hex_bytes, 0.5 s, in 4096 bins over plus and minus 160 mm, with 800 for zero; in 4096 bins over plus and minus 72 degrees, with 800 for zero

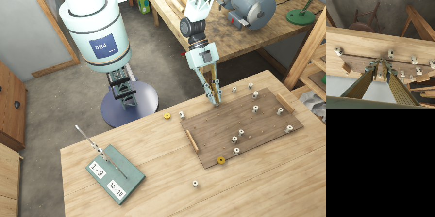R 153 762 579, 25 70 -66, 93 0 36, 14. Camera 805, -10 81 58, 99 12 0

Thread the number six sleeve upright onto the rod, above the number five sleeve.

4FA56057C97880E97EFFD
